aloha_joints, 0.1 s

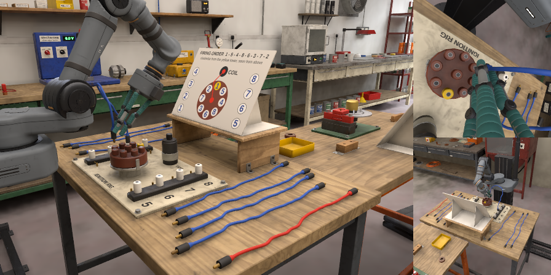R joints 22 -31 24 112 -16 95 78, 367 35 160, -57 13 -81, -79 18 59, 20. Torso joints 732. Base. Camera -46 -970 446, 58 76 -29, 79 -61 -1
[0.379, -0.544, 0.411, 1.946, -0.272, 1.656, 1.354, 0.15, 0.732, 0.000, 0.000, 0.000]

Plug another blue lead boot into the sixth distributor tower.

[0.379, -0.544, 0.423, 1.956, -0.260, 1.627, 1.362, 0.00, 0.732, 0.000, 0.000, 0.000]
